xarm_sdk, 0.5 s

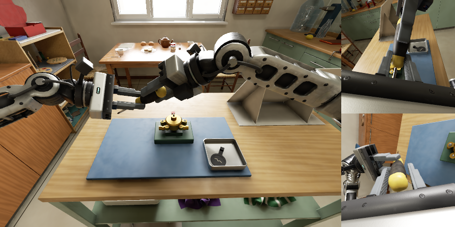R 447 9 272, 29 76 -58, 34 -65 -68, 42. L 458 45 250, 16 -94 -32, -89 0 -45, 27. Base. Head -6 40. Camera 124 -8 478, 76 -8 -65, -10 -100 0
right.set_servo_cartesian([447.3, 9.1, 271.7, -130.7, -26.5, 0.2])
right.set_gripper_position(325)
left.set_servo_cartesian([457.7, 44.5, 249.6, -125.2, -56.8, -139.8])
left.set_gripper_position(210)
base.move(0.0, 0.0, 0.0)
head.move(-5.7, 40.3)

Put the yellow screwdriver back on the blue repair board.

right.set_servo_cartesian([439.9, -10.0, 287.5, -130.6, -26.6, 0.1])
right.set_gripper_position(324)
left.set_servo_cartesian([457.7, 44.6, 250.0, -125.1, -56.8, -139.9])
left.set_gripper_position(0)
head.move(-5.8, 40.3)
